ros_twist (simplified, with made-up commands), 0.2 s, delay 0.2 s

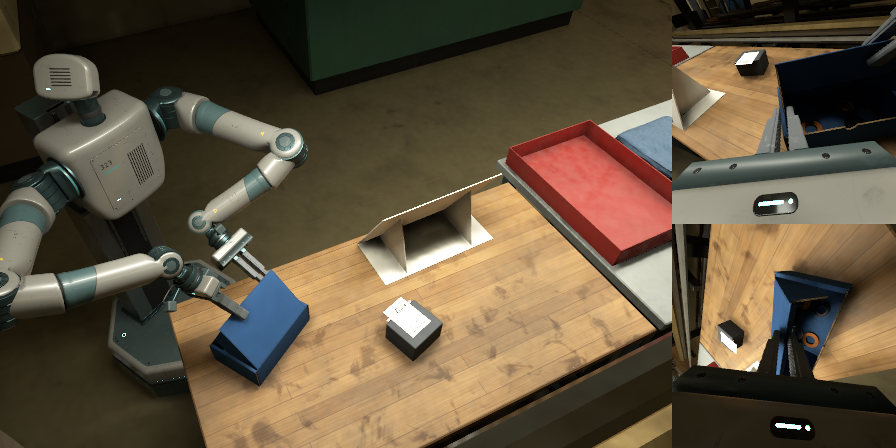R 655 -134 178, 47 29 -83, -87 -2 -50, 17. L 612 20 113, 89 1 -46, 0 -100 -2, 12. Base. Camera 1310 -591 1348, -39 54 -74, 83 56 -3

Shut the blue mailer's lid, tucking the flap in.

right_twist: {linear: {x: -0.045, y: -0.002, z: -0.052}, angular: {x: 0.00, y: -0.42, z: -0.02}}
right_gripper: {position: 0.016}
left_twist: {linear: {x: -0.054, y: 0.133, z: 0.093}, angular: {x: 0.00, y: 0.03, z: 0.02}}
left_gripper: {position: 0.012}
cmd_vel: {linear: {x: 0.000, y: 0.000}, angular: {z: 0.00}}
